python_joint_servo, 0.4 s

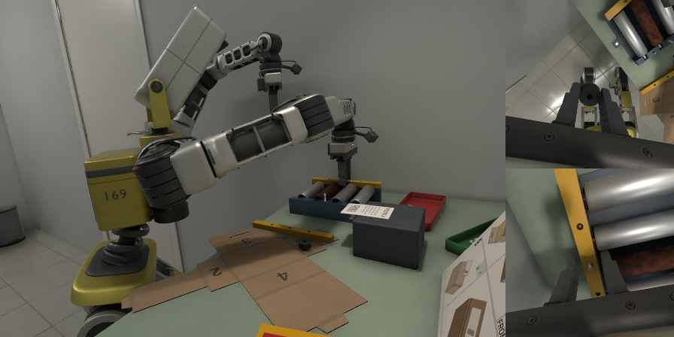R joints 105 2 -104 52 -70 89 -81, 546 -12 60, 0 0 -100, -77 -64 0, 30. L joints 148 25 -115 88 -39 98 40, 381 111 270, 0 0 -100, -24 -97 0, 26. Torso joints 241. Base. Camera 80 -738 301, 24 95 -21, 96 -26 -9
right.servo_j([1.832, 0.036, -1.813, 0.907, -1.225, 1.555, -1.422])
right.gripper.move(0.030)
left.servo_j([2.585, 0.437, -2.012, 1.528, -0.689, 1.705, 0.700])
left.gripper.move(0.026)
torso.move(0.241)
base.move(0.000, 0.000, 0.000)

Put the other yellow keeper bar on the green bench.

right.servo_j([1.831, 0.038, -1.813, 0.914, -1.226, 1.551, -1.418])
right.gripper.move(0.013)
left.gripper.move(0.022)
